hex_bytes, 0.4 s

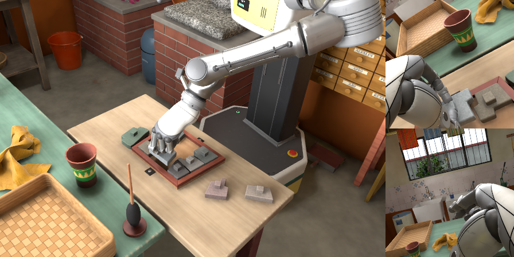R -139 356 1104, 10 52 -85, -86 -39 -33, 104, tips 9 -10 133, 25 112 135, 7 113 135, -11 113 131. L -48 631 690, -9 99 9, 67 0 74, 1, tips 18 -39 122, 19 -65 123, 7 -48 68, -11 -46 60. Camera 1365, 3 63 78, 100 -4 0

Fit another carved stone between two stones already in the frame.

8008008008008008000008008008008008008008008008008008008008027FF81D7FA7F6813FFF800800800800800800800800800800800800
